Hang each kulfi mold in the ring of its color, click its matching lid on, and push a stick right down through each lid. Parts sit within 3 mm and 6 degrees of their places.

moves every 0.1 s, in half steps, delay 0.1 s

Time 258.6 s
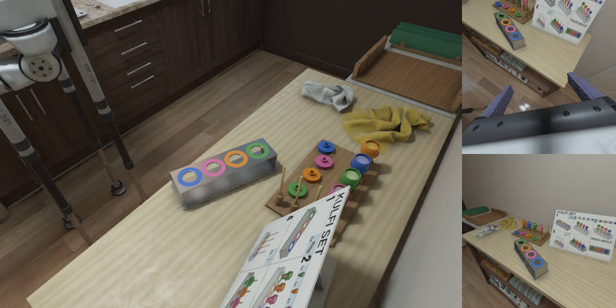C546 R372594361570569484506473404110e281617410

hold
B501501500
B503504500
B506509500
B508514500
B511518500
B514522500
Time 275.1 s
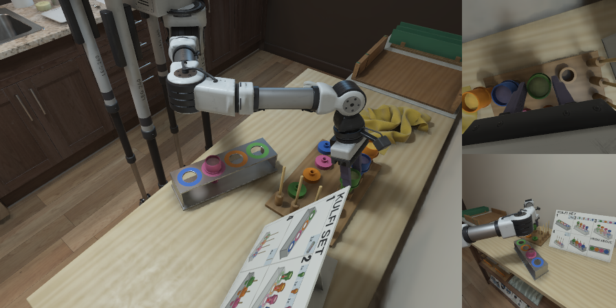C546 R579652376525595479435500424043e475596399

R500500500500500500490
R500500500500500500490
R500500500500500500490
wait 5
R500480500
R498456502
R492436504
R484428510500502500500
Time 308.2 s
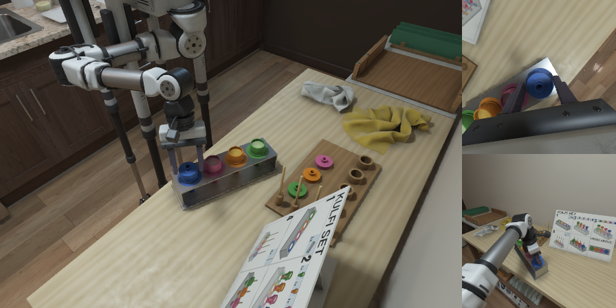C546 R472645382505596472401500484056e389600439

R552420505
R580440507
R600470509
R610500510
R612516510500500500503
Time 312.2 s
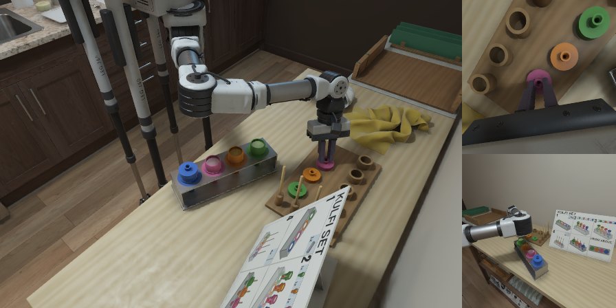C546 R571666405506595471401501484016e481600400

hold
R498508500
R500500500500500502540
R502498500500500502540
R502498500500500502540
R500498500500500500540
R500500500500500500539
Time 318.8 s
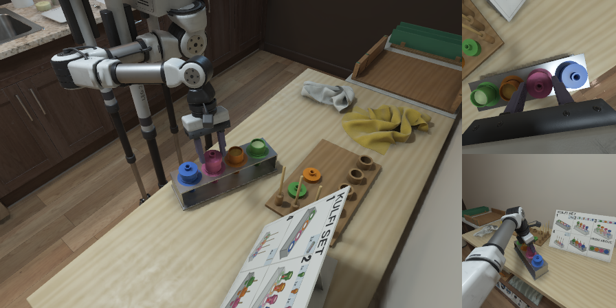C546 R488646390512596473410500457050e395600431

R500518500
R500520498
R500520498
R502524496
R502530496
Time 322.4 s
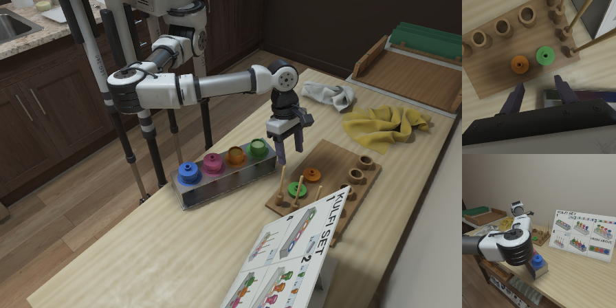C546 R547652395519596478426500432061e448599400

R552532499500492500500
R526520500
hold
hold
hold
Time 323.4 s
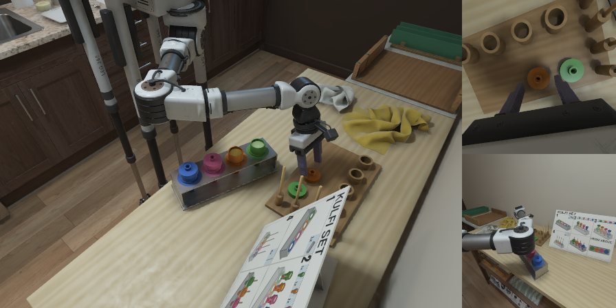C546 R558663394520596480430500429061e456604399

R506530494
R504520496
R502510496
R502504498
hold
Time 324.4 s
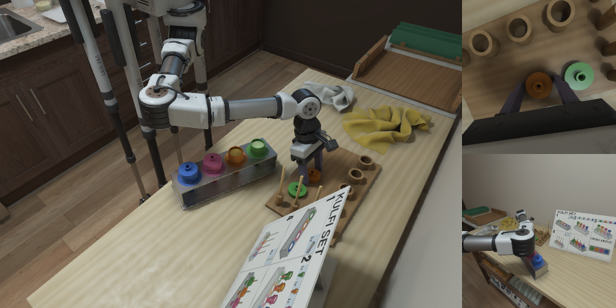C546 R559668393521596479430500429050e457606399

R500498500500500500460
R500498500500500500490
R500500500500500500490
R500500500500500500490
hold
R500500500
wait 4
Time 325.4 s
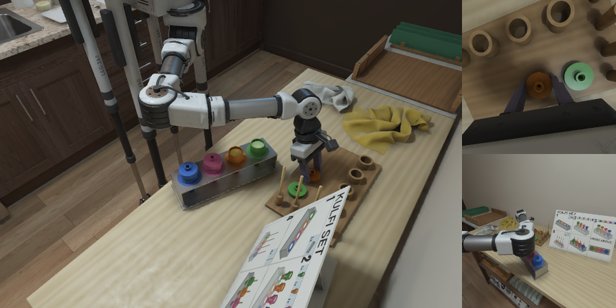C546 R559668393521596479430500429049e457606399

R492476506
R482448510
R464424517500504500500
R448418521500508500500
R430422519500510500500
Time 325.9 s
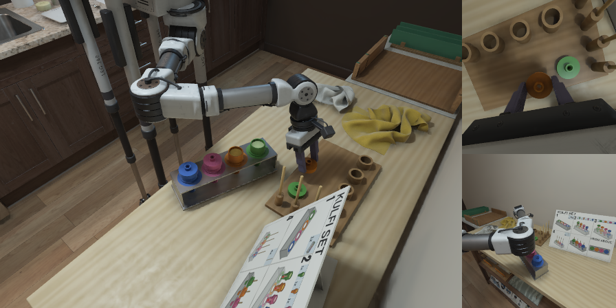C546 R552655396521595478428500431049e451599399

R416432517500512502500
R402446515500516502500
R396458514500520502500
R390468510502522500500
R388476508502522500500e403502545
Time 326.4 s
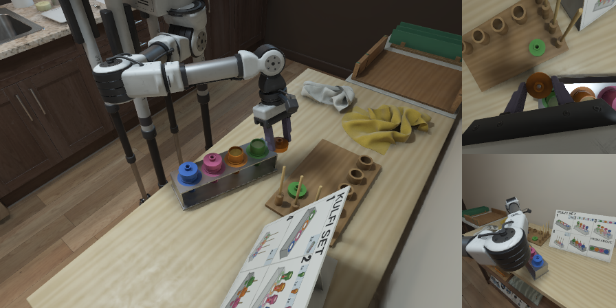C546 R528641400517595475418500442049e428592407

R388484508500522502500e401504551
R392488508500520502500
R410498507500518502500
R434508505502514500500
R464510503
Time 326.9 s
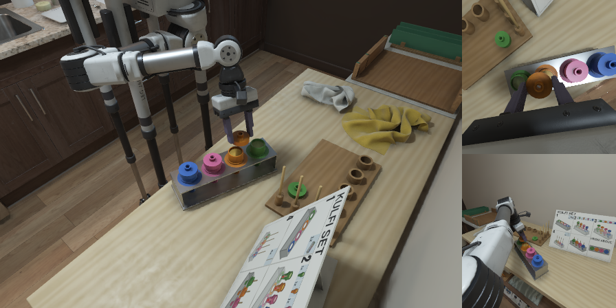C546 R504639402513595473410500456049e407594420

hold
R498502500500500502500
R500500500
R500502498
R504510492
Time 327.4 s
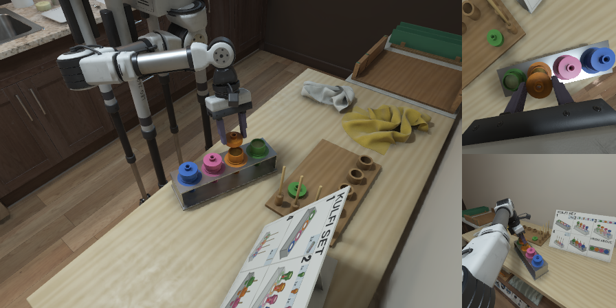C546 R502639402512596473410500457049e406594421

R506520484
R506524482
R506526486
R504522492
R502520498
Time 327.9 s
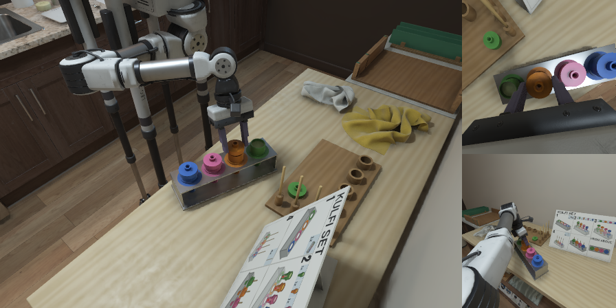C546 R503645399512596474410500457049e407597420

R500518500
R500518500
R500518498
R500518498
R500524498
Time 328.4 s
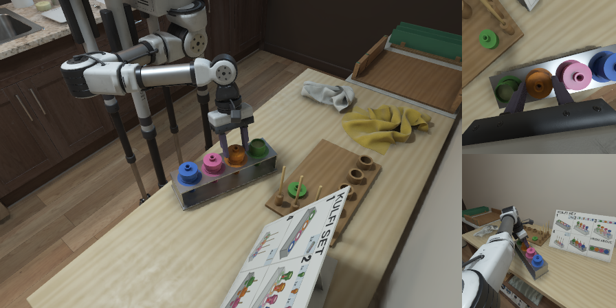C546 R504648398513595473410500457049e406599420

R502530496
R500530496
R500528496
R500514498
R498502500
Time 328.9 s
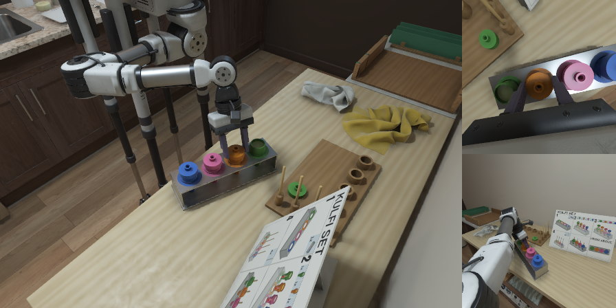C546 R504649399513595473410500457049e406599420

R498490500
R498482500
R500482500
R500492502
hold
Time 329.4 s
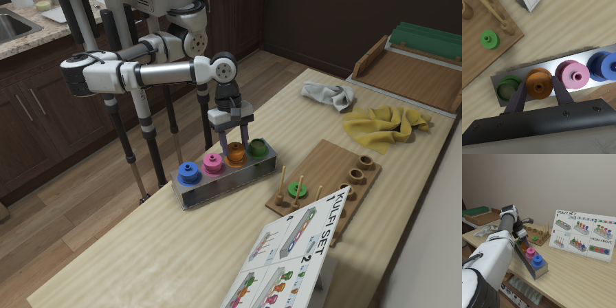C546 R503647399512596474410500457049e407597420

hold
R500512500
R502522500500500500510
R502516500500500500508
R502506500
hold
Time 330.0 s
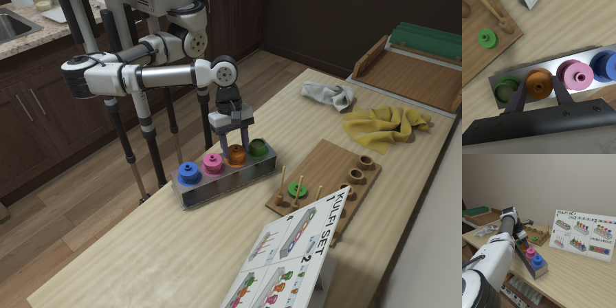C546 R504649399512596473410500457049e407599420

hold
hold
R500494500
R502474498
R510454496500502500500
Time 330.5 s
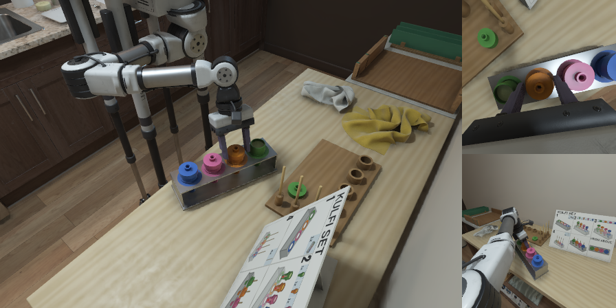C546 R504649399512596474410500457057e407598420

R538448487500510500500
R568460475500516500503
R590488467500520500500
R595518465500522500504
R593536465500524498500e605512450
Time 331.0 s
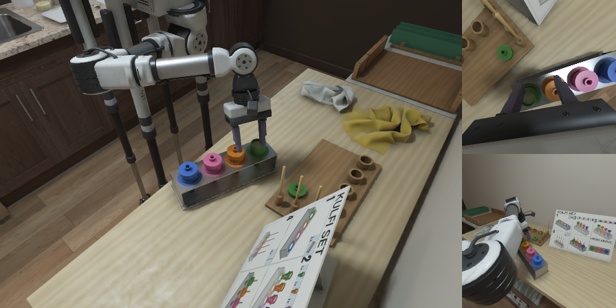C546 R518641393509596472405499468061e426591408

R591544465498522498500
R589550465498522498500
R586552469500520498500
R568550475500516500500
R546544481498512500500
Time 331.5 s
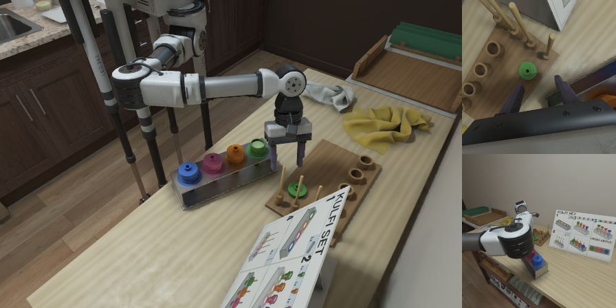C546 R541653384504596471401500487061e450596400

R522528492
R508510498
hold
hold
R500520494
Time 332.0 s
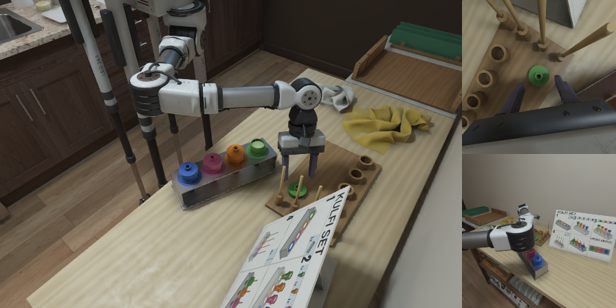C546 R545657382502595470400500491061e454597399

R500538488
R500546484
R502540486
R502530490
R500520494
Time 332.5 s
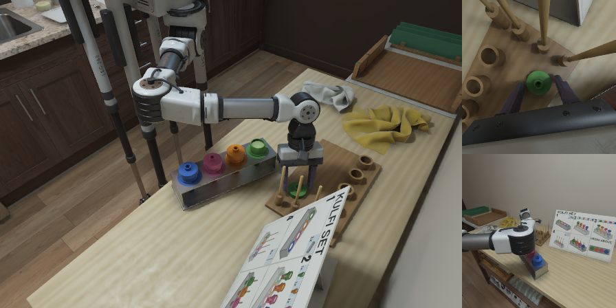C546 R546667379502595470400500491061e454602399

R500510498
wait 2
R500500500500500500460
R500500500500500500460
R500500500500500500460
R500500500500500500460
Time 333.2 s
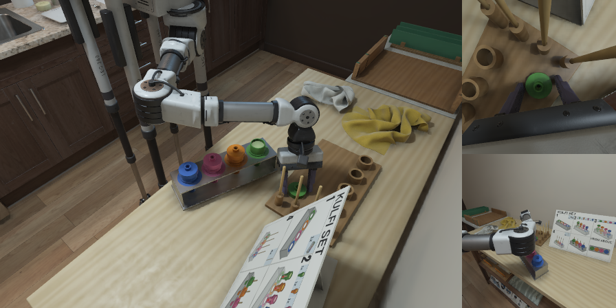C546 R545668379502595470400500491052e454603399

R500500500500500500490
R500500500500500500490
R500500500500500500490
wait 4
R498476502
R494450508500498500500
R480426522500492500500
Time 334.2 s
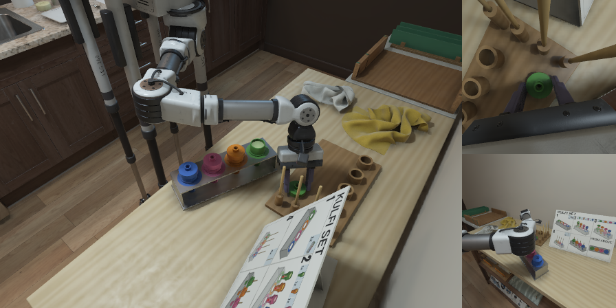C546 R545663380503595470400500490050e453600399

R467420536500488500500
R455424551502484500500
R445436561502480502500
R437448567500478502500
R435456573500478500500e428484525
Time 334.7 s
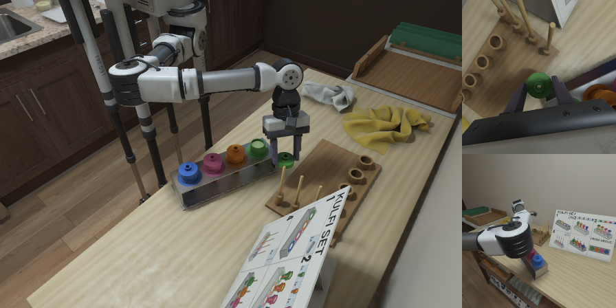C546 R533645393507595471403500475050e439591403

R433462575502476500500e426496527
R433470573502476502500
R445486561500480502500
R461500545500486502500
R478506522
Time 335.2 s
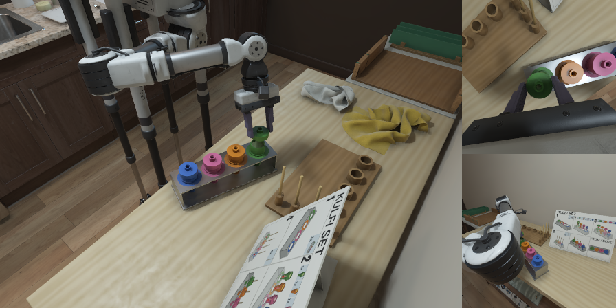C546 R519639409512595472409500458050e423590410

R492504508
hold
hold
R504510490
R508520482
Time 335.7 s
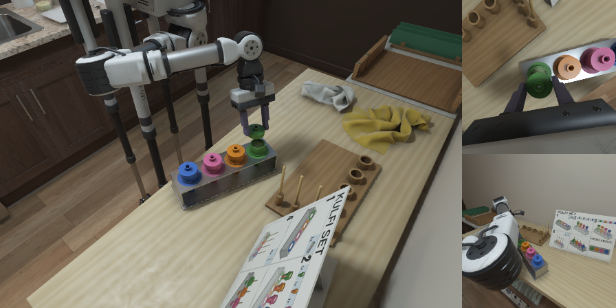C546 R518640410512595473409500458050e422591410

R508526482
R508524484
R504522492
R502520496
R500518500
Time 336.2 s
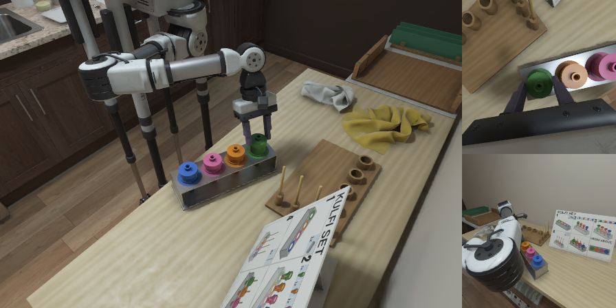C546 R520646407512596473410500457050e423594409

R500518500
R500518498
R502520498
R502526496
R502532496
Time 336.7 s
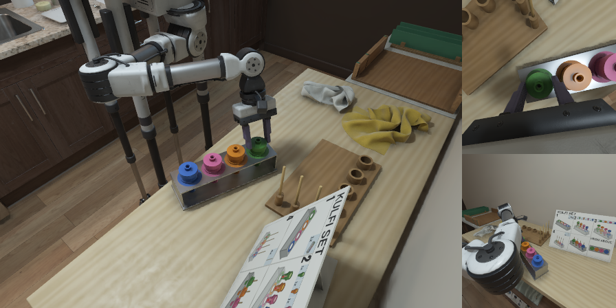C546 R520649407513595472409500457051e423595409

R502530496
R500522496
R500506498
R500494500
R500484502
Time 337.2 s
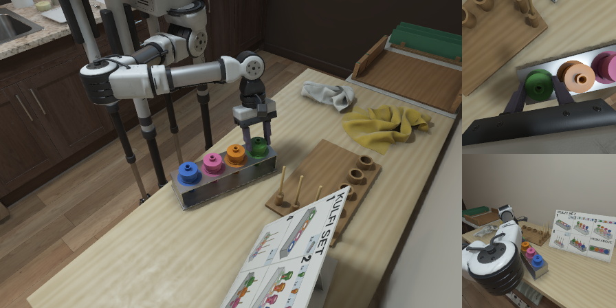C546 R520650406512595473409500457050e423596409

R498476502
R498482502
R500492500
hold
R500498500
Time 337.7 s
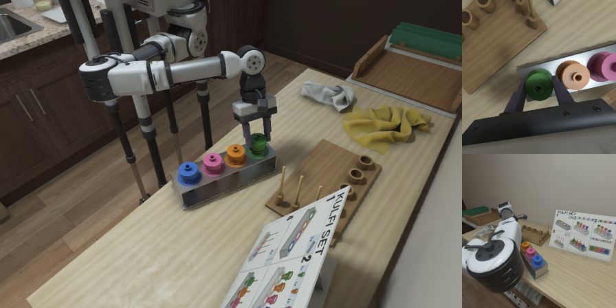C546 R520647407512595473409500457050e423594409

hold
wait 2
R500516500
R502530500500500500510
R502526500500500500507
hold
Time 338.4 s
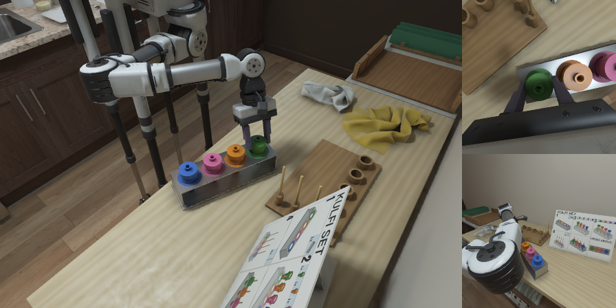C546 R520650406512595473409500458050e423595409

hold
R500496500
R500478500
R500454498500500500497
R502430492
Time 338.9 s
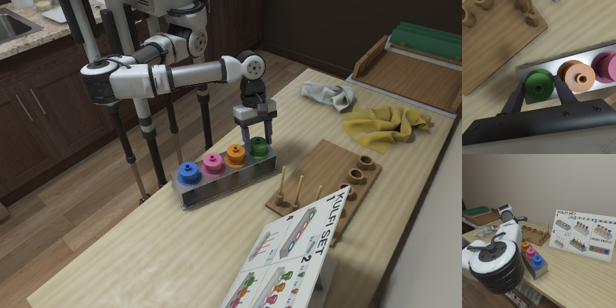C546 R520648407512595473409500457054e423594409

R506414482502500500494
R513414462
R519424444502500500490
R523444428
R527462416500498500490
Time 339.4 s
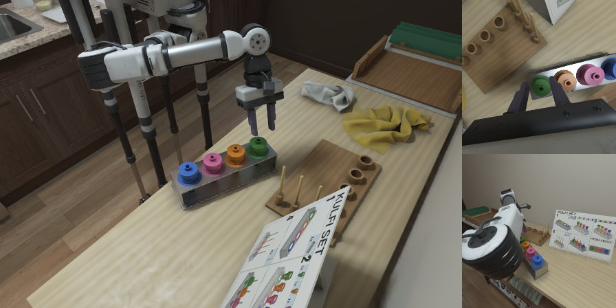C546 R523628397512596474409500458038e427585409

R531478408500500500500
R531490410502500500496
R523504428e534510485
R515514450e524518488
R508512474498500500500e510512494
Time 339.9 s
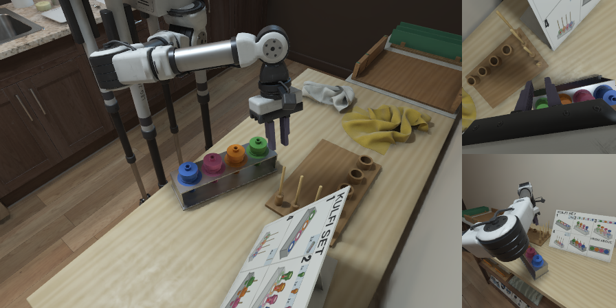C546 R529625376512596476410500457024e436586405

hold
hold
hold
R504520494
R508540488
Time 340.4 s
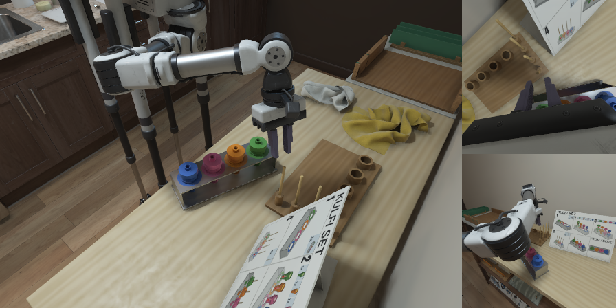C546 R530626374512596475410500457024e436587405

R510554484
R508554484
R506546488
R504532492
R502516496
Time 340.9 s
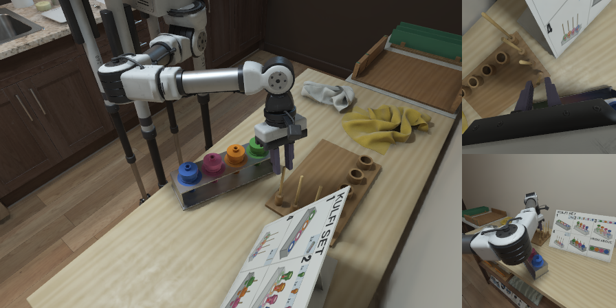C546 R532639370512596475410500457024e437593403

R500506498
hold
R498500500500500500476
hold
R500500500
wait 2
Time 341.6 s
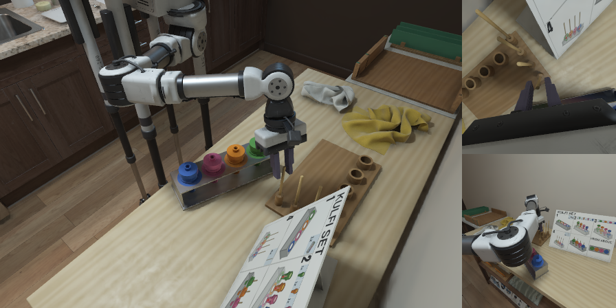C546 R532640370512596475410500457019e437593403

hold
hold
hold
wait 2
R500476500
R500450500
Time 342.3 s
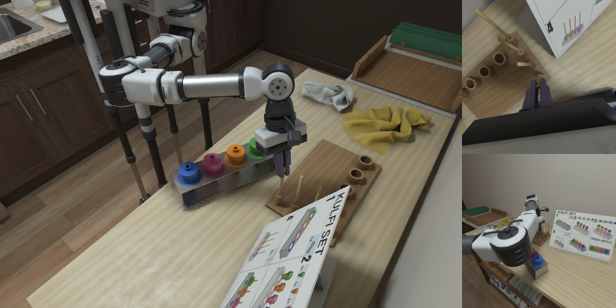C546 R532638370512596475410500457006e437592403

R500432502
R494428502
R466432509500504500500
R432440517500510500500
R406450523500512500500
